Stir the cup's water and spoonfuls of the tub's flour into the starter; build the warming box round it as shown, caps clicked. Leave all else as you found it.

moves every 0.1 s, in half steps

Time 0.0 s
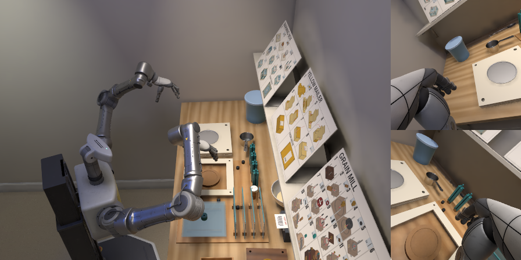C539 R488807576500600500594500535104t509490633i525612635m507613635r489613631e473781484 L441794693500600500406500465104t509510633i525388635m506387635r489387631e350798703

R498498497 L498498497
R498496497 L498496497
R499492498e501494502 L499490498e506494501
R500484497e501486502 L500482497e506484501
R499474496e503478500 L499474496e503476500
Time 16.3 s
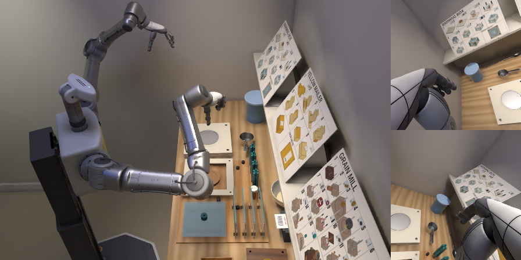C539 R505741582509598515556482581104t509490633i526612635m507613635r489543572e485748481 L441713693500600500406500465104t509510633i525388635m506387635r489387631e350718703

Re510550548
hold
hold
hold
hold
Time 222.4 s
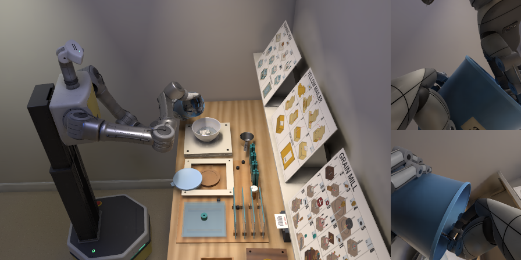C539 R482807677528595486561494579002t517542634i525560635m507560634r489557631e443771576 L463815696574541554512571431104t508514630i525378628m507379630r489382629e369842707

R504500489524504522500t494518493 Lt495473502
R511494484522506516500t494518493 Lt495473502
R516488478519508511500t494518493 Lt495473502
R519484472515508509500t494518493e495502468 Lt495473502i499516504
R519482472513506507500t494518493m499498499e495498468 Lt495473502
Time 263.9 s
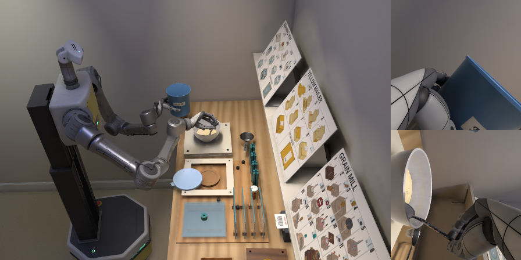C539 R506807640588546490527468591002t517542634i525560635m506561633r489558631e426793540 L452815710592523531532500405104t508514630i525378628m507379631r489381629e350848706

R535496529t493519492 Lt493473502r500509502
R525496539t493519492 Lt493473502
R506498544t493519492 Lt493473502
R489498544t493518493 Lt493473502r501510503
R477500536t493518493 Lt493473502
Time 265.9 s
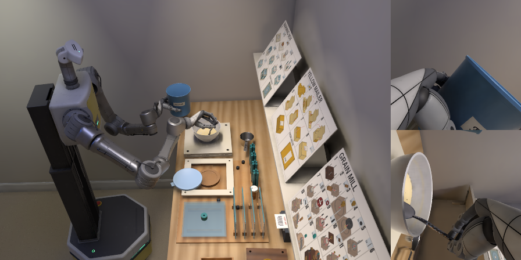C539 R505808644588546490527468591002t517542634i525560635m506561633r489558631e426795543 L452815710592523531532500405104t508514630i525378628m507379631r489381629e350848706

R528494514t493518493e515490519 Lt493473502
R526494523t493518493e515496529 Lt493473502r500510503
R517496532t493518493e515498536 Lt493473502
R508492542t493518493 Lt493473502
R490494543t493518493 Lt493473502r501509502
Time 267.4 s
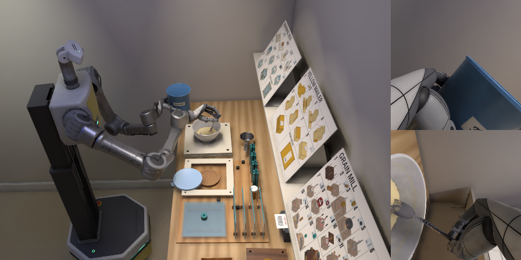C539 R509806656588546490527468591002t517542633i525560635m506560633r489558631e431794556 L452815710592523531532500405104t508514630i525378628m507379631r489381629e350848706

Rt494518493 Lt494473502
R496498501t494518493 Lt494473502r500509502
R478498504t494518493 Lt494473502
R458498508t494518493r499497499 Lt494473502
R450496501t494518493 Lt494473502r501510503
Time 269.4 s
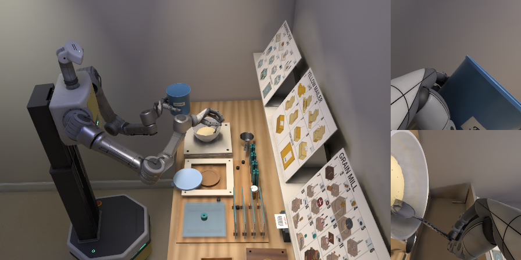C539 R513806647588546490527468591002t517542633i525560635m506560633r488557631e430793549 L452815710592523531532500405104t508514630i525378628m507379631r489381629e350848706

R482498545t494518493e511504537 Lt494473502
R468496540t494518493 Lt494473502
R457496529t494518493 Lt494473502
R451498515t494518493 Lt494473502
R450498501t494518493 Lt494473502
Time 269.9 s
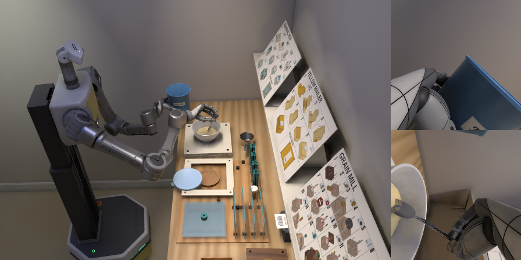C539 R506806657588546490527468591002t517542633i525560635m506560633r488557631e431795555 L452815710592523531532500405104t508514630i525378628m507379631r489381629e350848706

R452498487t494518493 Lt494473502
R459498471t494518493e488502469 Lt494473502
R471498459t494518493e486496460 Lt494473502
R488500456t494518493e486496460 Lt494473502r500509502
R507502457t494518493e487494464 Lt494473502
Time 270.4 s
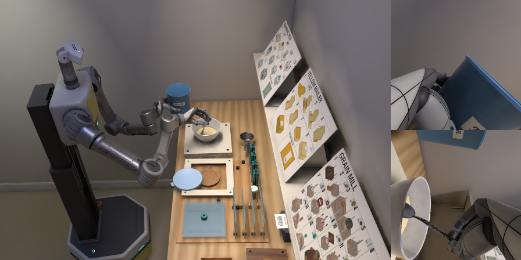C539 R496806651588546490526468591002t517542633i525560635m506560633r488557631e427796546 L452815710592523531532500405104t508514630i525378628m507379631r489381629e350848706

R520502464t494518493e492492473 Lt494473502
R529500475t494518493e498490484 Lt494473502r500510503
R530500487t494518493 Lt494473502
R529498498t494518493 Lt494473502
R526498508t494518493 Lt494473502r501509502
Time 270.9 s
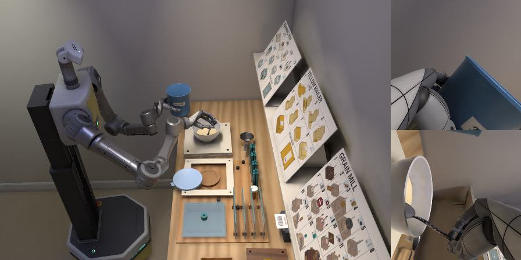C539 R504807644588546490527468591002t517542633i525560635m506560633r488557631e426794543 L452815710592523531532500405104t508514630i525378628m507379631r489381629e350848706

R521498514t494518493 Lt494473502
R516498518t494518493r501497499 Lt494473502
R512498521t494518493 Lt494473502r500510503
R504498525t494518493 Lt494473502
R497498525t494518493 Lt494473502
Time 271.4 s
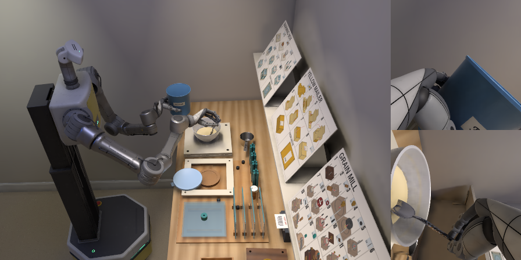C539 R509808649588546490527468591002t517542633i525560635m506560633r489557631e429794549 L452815710592523531532500405104t508514630i525378628m507379631r489381629e350848706

R489496521t494518493 Lt494473502r501509502
R483496521t494518493 Lt494473502
R478496517t494518493 Lt494473502
R474496512t494518493 Lt494473502r500510503
R469496506t494518493e500500500 Lt494473502
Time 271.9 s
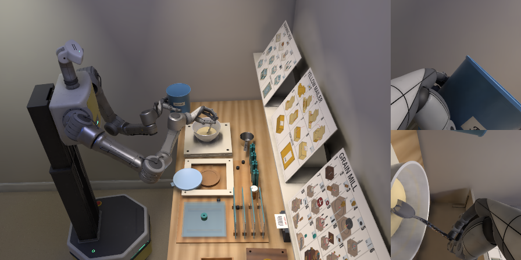C539 R505807653588546490527468591002t517542633i525560635m506560633r489557631e429796552 L452815710592523531532500405104t508514630i525378628m507379631r489381629e350848706

R466496499t494518493e497500492 Lt494473502
R465496487t494518493e492502483 Lt494473502r501509502
R469496476t494518493 Lt494473502
R477496464t494518493 Lt494473502
R487494457t494518493 Lt494473502r500510503
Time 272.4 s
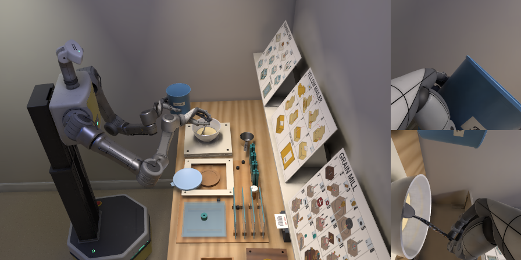C539 R497807649588546490527468591002t517542633i525560635m506560633r489557631e427796546 L452815710592523531532500405104t508514630i525378628m507379631r489381629e350848706

R506494455t494518493 Lt494473502
R521496461t494518493 Lt494473502
R517498476t494518493r500496498 Lt494473502r501509502
Rt494518493 Lt494473502
Rt494518493 Lt494473502
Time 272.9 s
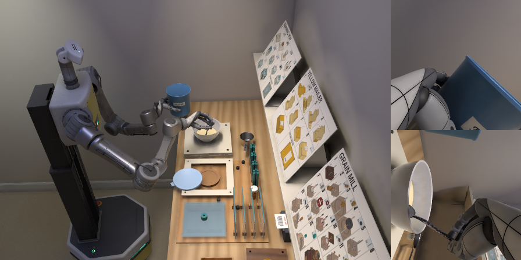C539 R500806641588546490527468591002t517542634i525560635m506560633r489557631e424794539 L452815710592523531532500405104t508514630i525378628m507379631r489381629e350848706

Rt494518493r500498499 Lt494473502r500510503
Rt494518493 Lt494473502
Rt494518493 Lt494473502
Rt494518493 Lt494473502r501509502
R500498500t494518493 Lt494473502
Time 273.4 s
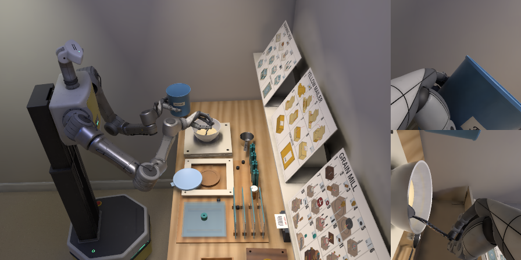C539 R499806641588546490527468591002t517542633i525560635m506560633r489557631e424794540 L452815710592523531532500405104t508514630i525378628m507379631r489381629e350848706

R518498496t494518493 Lt494473502
R535498493t494518493e510486503 Lt494473502r500510503
R544498501t494518493 Lt494473502
R544498514t494518493 Lt494473502
R535496529t494518493 Lt494473502r501509502
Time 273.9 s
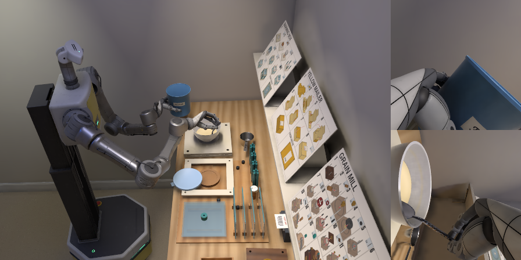C539 R509807642588546490527468591002t517542633i525560635m506560633r489557631e427792542 L452815710592523531532500405104t508514630i525378628m507379631r489381629e350848706

R525496539t494518493 Lt494473502
R511496547t494518493 Lt494473502
R498496550t494518493 Lt494473502
R482498545t494518493 Lt494473502r500510503
R468498540t494518493 Lt494473502
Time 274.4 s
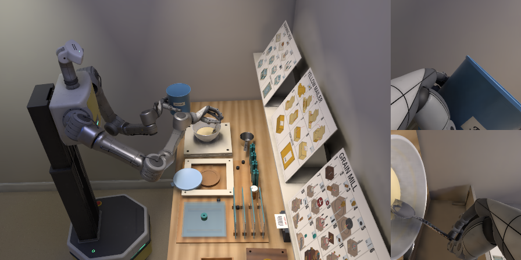C539 R512806653588546490527468591002t517542633i525560635m506560633r489557631e431794554 L452815710592523531532500405104t508514630i525378628m507379631r489381629e350848706

R458496528t494518493e504504518 Lt494473502
R451496515t494518493 Lt494473502r500509502
R449498499t494518493 Lt494473502
R451498485t494518493 Lt494473502
R459498471t494518493 Lt494473502r501510503
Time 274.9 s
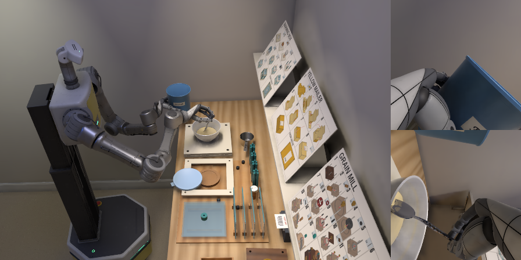C539 R499806656588546490526468591002t517542633i525560635m506560633r489557631e429796553 L452815710592523531532500405104t508514630i525378628m507379631r489381629e350848706

R469498461t494518493 Lt494473502r501511503
R483498455t494518493e487492457 Lt493473502
R498498451t494518493 Lt493473501r500509502
R514498453t494518493 Lt493473501m500512501
R526498459t494518493 Lt493473501
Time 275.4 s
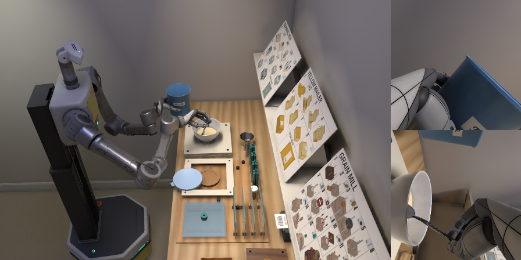C539 R497806644588546490527468591002t517542633i525560635m506560633r489557631e425795542 L452815710592523531532500405104t508513630i525378628m507379631r489381629e350848706

R536498472t494518493 Lt493474502r501511503
R543498484t494518493 Lt493474502m500513502r501512503
R547498502t494518493 Lt493474502
R544498517t494518493e518492526 Lt493474502
R533496530t494518493e521494537 Lt493474502r500511503
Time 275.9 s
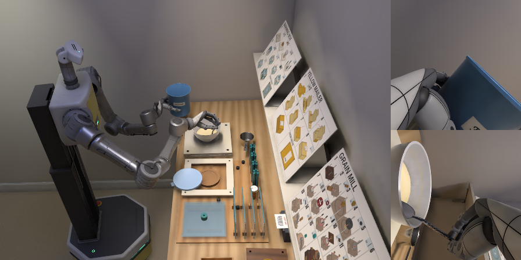C539 R509807642588546490527468591002t517542633i525560635m506560633r489557631e427793542 L452815710592523531532500405104t508514630i525378628m507379630r489381629e350848706

R524496540t494518493e519500544 Lt493473502
R506498544t494518493e516504543 Lt493473502
R488500543t494518494m500498500 Lt493473502i499516504
R474502535t494518494 Lt493473502
R468500527t494518493 Lt493473502
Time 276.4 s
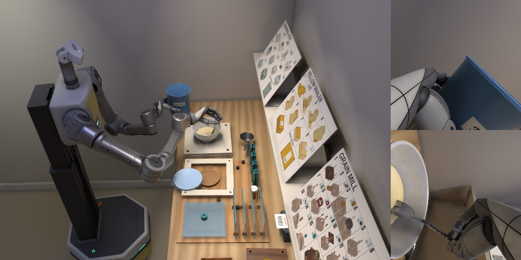C539 R510807652588546490527468591002t517542634i525560635m506560634r489557631e430794552 L452815710592523531532500405104t508514630i525378628m507379630r489382629e350848706

R464500513t494518493m500498499 Lt493473502r501510503
R464498503t494518493 Lt493473502
R469492493t494518493 Lt493473502
R477484487t494518493 Lt493473502r501509502
R485478487t494518493 Lt493473502
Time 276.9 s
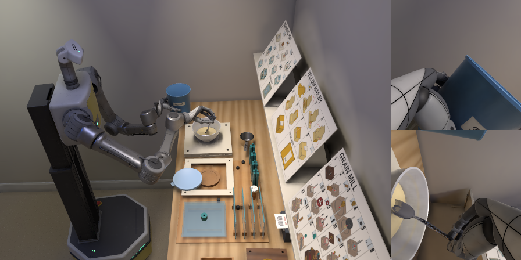C539 R502806653588546490527468591002t517542634i525560635m507560634r489557631e429795551 L452815710592523531532500405104t508514630i525378628m507379630r489381629e350848706

R492474486t494518493 Lt493473502
R497470490t494518493e507476489 Lt493473502r500510503
R501468492t494518493e509474493 Lt493473502
R507470492t494518493e509478495 Lt493473502
R508470494t494518493e509480498 Lt493473502r501509502
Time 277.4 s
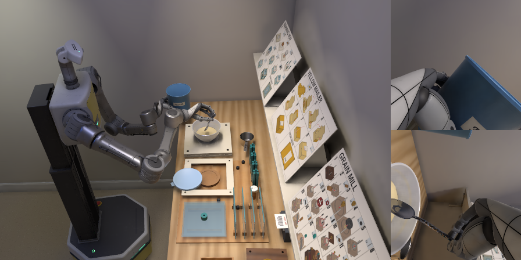C539 R502799650588546490527468591002t517542634i525560635m507560634r489557631e431790547 L452815710592523531532500405104t508514630i525378628m507379630r489381629e350848706

R506472495t494518493e509480498 Lt493473502
R506476495t494518493 Lt493473502i500516505
R503484498t494518493 Lt493473502r500510503
Rt494518493 Lt493473502r500511503
Rt494518493 Lt493473502
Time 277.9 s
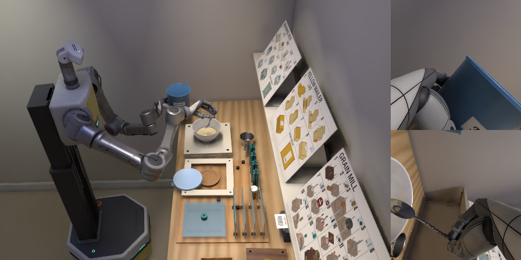C539 R504794649588546490527468591002t517542634i525560635m507560634r489557631e432786547 L452815710592523531532500405104t508514630i525378628m507379630r489381629e350848706

Rt494518493 Lt493473502r501510503
Rt494518493 Lt493473502
Rt494518493 Lt493473502
Rt494518493 Lt493473502r500509502
Rt494518493 Lt493473502
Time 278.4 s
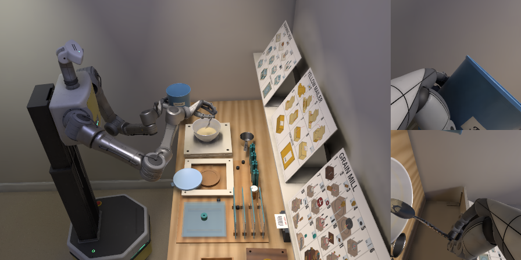C539 R504794649588546490527468591002t517542634i525560635m507560634r489557631e432786547 L452815710592523531532500405104t508514630i525378628m507379630r489381629e350848706

Rt494518493 Lt493473502
Rt494518493 Lt493473502r500510503
R497496500t494518493 L498496501t493473502
R500494497500504503500t494518493 L502482503499504498500t493473502
R503490498499510508500t494518493 L508466504499510496500t493473502r501509502e518494516
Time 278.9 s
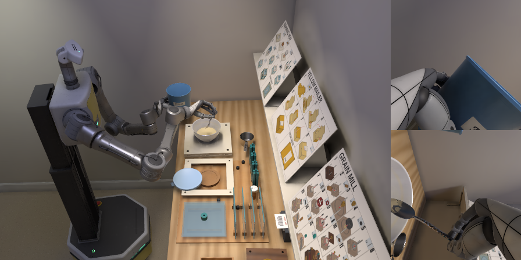C539 R505794648588547489528469591002t517542634i525560635m507560634r489557631e432786547 L452814710592523530531500405104t508514630i525378628m507379630r489381629e351848706

R508486497498514514500t494518493r500498499 L515448506499516496500t493473502e525490526
R509482495499520518500t494518493 L520434512499520496500t493473502e530488532
R509478493499524521500t494518493 L524422517499526493500t493473502r500510503e538482552
R511476491497526525500t494518493m500497498 L526420520498532491500t493473502r500511503e539478566
R512476493498526527500t494518493 L527424522498534491500t493473502e530476565
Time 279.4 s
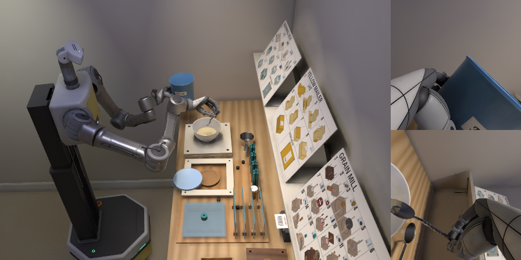C539 R508791646574562473550477584002t517542634i525560635m507560634r489558631e438778554 L459796713598519509509497400104t508514630i525378628m507379630r489381629e359844718

R514478492500526526500t494518493 L527432522498534491500t493473502r500510503e522476564
R515484486505522526500t494518493m500498499 L527442522498534491500t493473502i499516504e513476566
R515494481514514527500t494518493 L529452521498534491500t493473502e504474568
R516504478524508527500t494518493 L532466518498534491500t493473502r501509502
R514510476527502525500t494518493 L534482517498534491500t493473502
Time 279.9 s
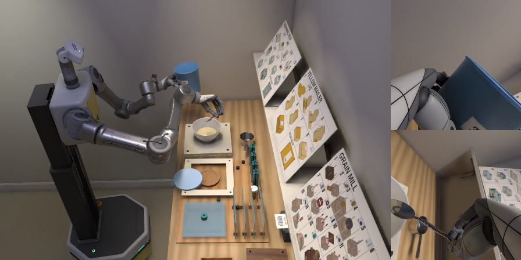C539 R511790642550581470567485572002t517542634i525560635m507560633r489557631e440773558 L468782717596511476477495403104t508514630i525378628m507379630r489381629e362837735

R516514475528500524500t494518493 L539504518498534491500t493473502
R516512478530500522500t494518493 L542526518497534490500t493473502r500510503
R512512480526500520500t494518493r499498500 L546548520494532489500t493473502
R511510481522500516500t494518493 L547566522495530491500t493473502e468496525
R507508487516500511500t494518493 L544578521497526490500t493473502r501509502e479502509
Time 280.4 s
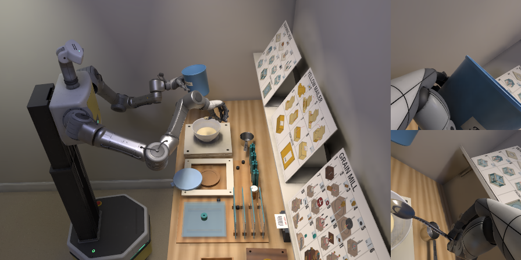C539 R515794637533594491571482568002t517542634i525560635m507560633r488558632e437776552 L481790720585502447447496415104t508514630i525378628m507379630r489381629e353834747

R504504492511500507500t494518493r500497499 L542582521495522491500t493473502
R501500494t494518493 L539584518497518492500t493473502
Rt494518493 L536586517497516492500t493473502r500510503
Rt494518493r500498499 L531578514498512494500t493473502r500511503
Rt494518493 L526568510498508494500t493473502
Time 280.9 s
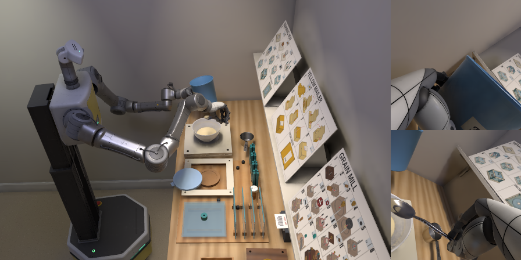C539 R516795637530595496571481568002t517542634i525560635m507560633r488557632e437777551 L491810724574495433433499426104t508514630i525378628m507379630r489381629e353837742

Rt494518493 L519550505498506497500t493473502r501510503
R496498498501500502500t494518493 L512532503499504498500t493473502
Rt494518493 L504514502t493473502
Rt494518493 Lt493473502r501509502
Rt494518493 Lt493473502
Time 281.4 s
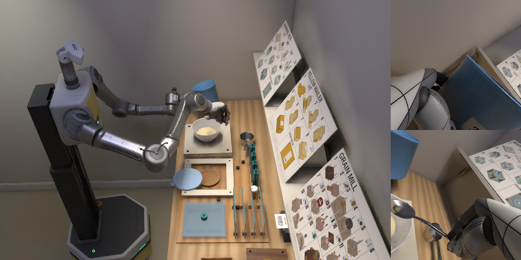C539 R516795637529596496571481567002t517542634i525560635m507560633r488557632e437777550 L495820726571492430430500429104t508514630i525378628m507379630r489381629e356838738

Rt494518493 Lt493473502
Rt494518493 L499498498t493473502r500510503
Rt494518493 Lt493473502r500511503
R499498498t494518493 Lt493473502
R499498496t494518493 Lt493473502r501510503
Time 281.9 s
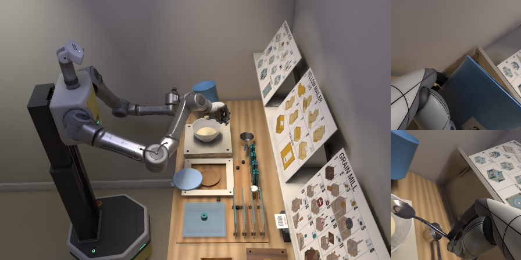C539 R516795636529596496571481567002t517542634i525560635m507560633r488557632e437777551 L495820726571492430430500429104t508514630i525378628m507379630r489381629e356838738

Rt494518493r501497499 Lt493473502
Rt494518493 Lt493473502
Rt494518493 Lt493473502r500509502
Rt494518493 Lt493473502
Rt494518493 L497502500501500502500t493473502
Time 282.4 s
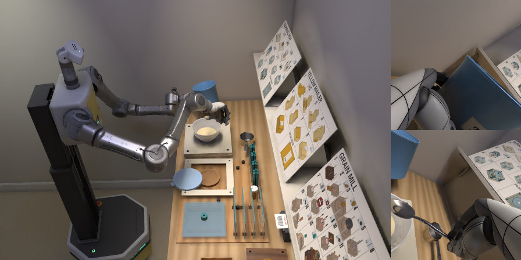C539 R516795636529596496571481567002t517542634i525560635m507560633r489557632e437777550 L495820726571492430430500429104t508514630i525378628m507379630r489381629e356838738

Rt494518493 L497512500504500505500t493473502r501510503
Rt494518493 L496524498509500508500t493473502r501511503
Rt494518493 L498534497514500515500t493473502
Rt494518493 L498540497516500518500t493473502r500509503
Rt494518493 L497538500515500516500t493473502i500516505
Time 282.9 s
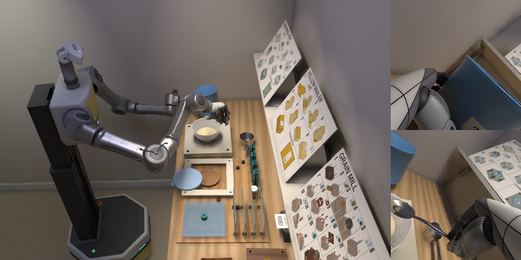C539 R516795636529596496571481567002t517542634i525560635m507560633r489557632e437777550 L495829725571506430430499429104t508514630i525378628m507379630r489381629e355836744

Rt494518493 L497534500514500515500t493473502
Rt494518493 L498528497510500513500t493473502r501509502
Rt494518493 L496522498509500511500t493473502
Rt494518493 L496518498509500508500t493473502
Rt494518493 L497510500t493473502e510486513
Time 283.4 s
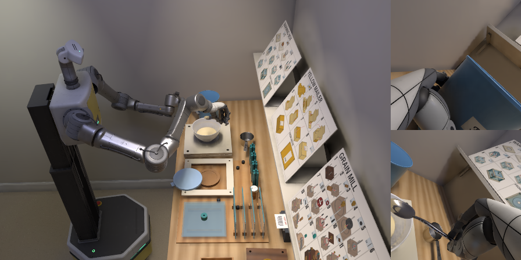C539 R516795636529596496571481567002t517542634i525560635m507560633r489557632e437777550 L495838725570521432430499428104t508514630i525378628m507379630r489381629e355833749

Rt494518493 L499502498501500502500t493473502e509490508
Rt494518493 Lt493473502r500510503e508496504
R497498500t494518493 Lt493473502m499513502
Rt494518493 Lt493473502i499516504
Rt494518493 Lt493473502r500509502
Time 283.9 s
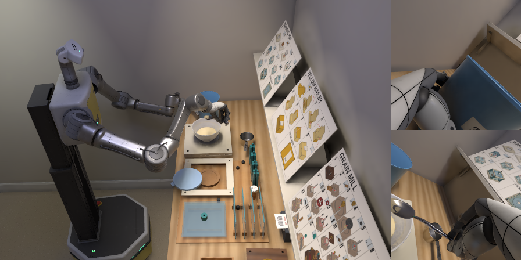C539 R516795636529596496571481567002t517542634i525560635m507560633r489557632e437777550 L495838725570522432430499428104t508514630i526378628m508379630r489381629e355831750

Rt494518493 Lt493473502
Rt494518493 L499500498t496485502i499509503m500507501r500505501
Rt494518493 Lt500499500i500501500m500501500r500501500
Rt494518493 Lt500501500i500499500m500499500r500499500
Rt494518493 Lt500501499i500499499m500499499
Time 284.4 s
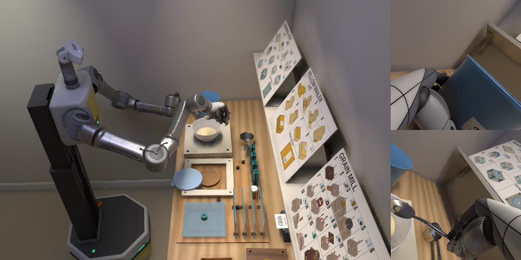C539 R516795636529596496571481567002t517542634i525560635m507560633r489557632e437777550 L495839725570522432430499428104t508516630i526377628m508378630r490380628e355831750

Rt494518493 Li500499499r500499500
Rt494518493 Lt500500499i500499499m500499499r500499499
Rt494518493 Lt500504498i500496497m500496497r500496497
Rt494518493 Lt498513495i499491493m499493494r500494495
Rt494518493 Lt498515493i499488491m499490492r500490492
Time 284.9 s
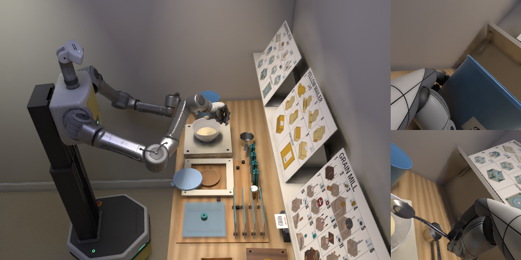C539 R516795636529596496571481567002t517542634i525560635m507560633r489557632e437777550 L495839725570522432430498428104t508521627i526372624m508374627r490376626e355831750

Rt494518493 Lt499514491i499487489m499489491r499487489
Rt494518493 Lt499511491i500490491m499489491r499487488
Rt494518493 Lm500491491r500492493
Rt494518493 Lt500505496m500494494r500492492
Rt494518493 Lr500495495
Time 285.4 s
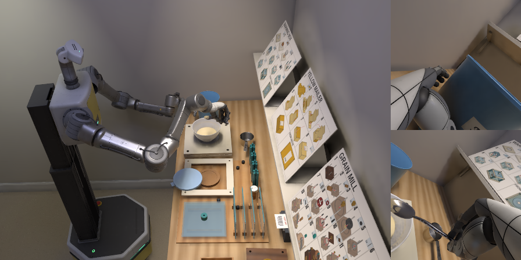C539 R516795636529596496571481567002t517542634i525560635m507560633r489557632e437777550 L495839725570522432430498428104t506538616i525358612m507358613r489360612e355831750

Rt494518493
Rt494518493
Rt494518493
Rt494518493
Rt494518493
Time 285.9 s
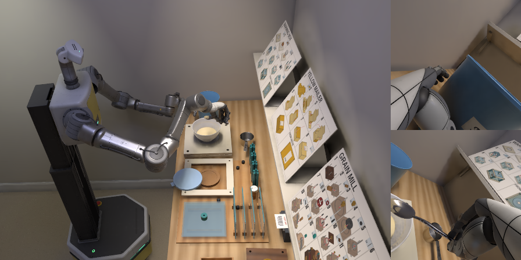C539 R516795636529596496571481567002t517542634i525560635m507560633r489557632e437777550 L495839725570522432430498428104t506538616i525358612m507357612r489357608e355831750

Rt494518493
Rt494518493
Rt494518493
Rt494518493
Rt494518493 L498496497
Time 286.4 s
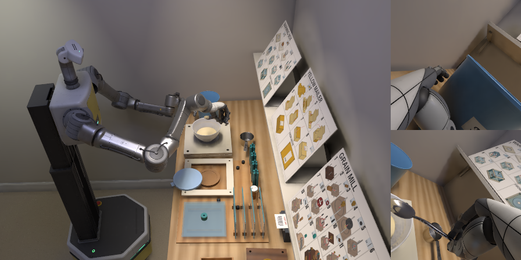C539 R516795636529596496571481567002t517542634i525560635m507560633r489557632e437777550 L495839725570522432430498428104t506538616i525358612m507357612r489357608e355831750

Rt494518493
Rt494518493
Rt494518493
Rt494518493
Rt494518493i498489496 L497496500
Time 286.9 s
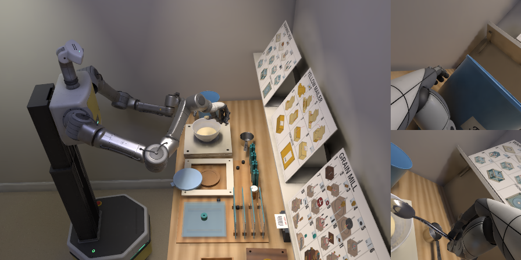C539 R516795636529596496571481567002t517542634i525560635m507560633r489557632e437777550 L495839725570522432430498428104t506538616i525358612m507357612r489357608e355831750

R496502495501496502500t494518493 L487490510
R494506495502490503500t494518493 L474484522
R492512493505482506500t494518493 L462476532
R491518492506476508500t494518493 L455474540
R491526489507472512500t494518493 L461476535
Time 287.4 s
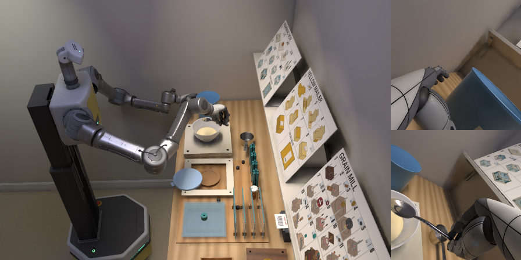C539 R515798636525597502563482575002t517542634i525560636m507560633r489557631e435777547 L488834732570522432431498428104t506538616i525358612m507357612r489357608e348828758

R491530489507470515500t494518493i499488495 L473482524
R499486506498510494500t494518493m500498500 L500496500
Rt494518493
Rt494518493i497490496
R497498500t494518493i497490496
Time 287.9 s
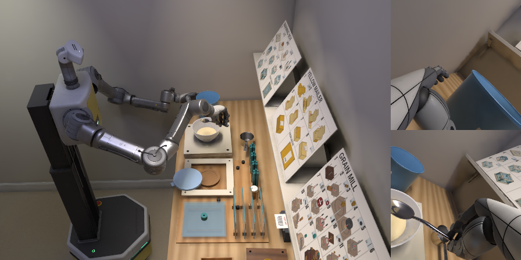C539 R514799635525597502562482576002t517542634i526560635m507560634r489557632e435777546 L488834732570522432430498428104t506538616i525358612m507357612r489357608e348828758

Rt494518493
Rt494518493i498489495
Rt494518493 Le502514480
Rt494518493 Le501524469
Rt494518493 Le501526466
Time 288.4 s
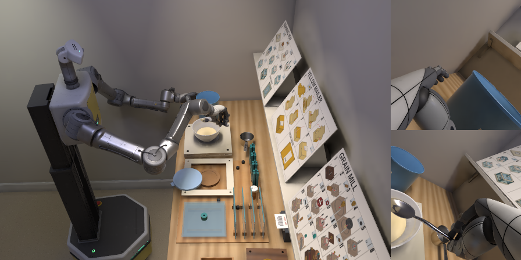C539 R514799636525597502562482576002t517542634i525560635m507560634r489557632e435777547 L487834733570522432430498428104t506538616i525358612m507357612r489357608e347830755

Rt494518493i498489496m499498499 Le503524465
Rt494518493 Le504526459
Rt494518493 Le506526455
Rt494518493 Le508528451
Rt494518493 Le511528446
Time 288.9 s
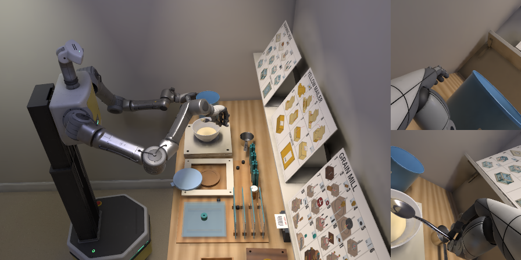C539 R514799636525597502562482576002t517542634i525560635m506560634r489557632e435777547 L488834732570522431430498429104t506538616i525358612m507357612r489357608e347837744

Rt494518493
Rt494518493m500497498
Rt494518493
Rt494518493
Rt494518493m500498499
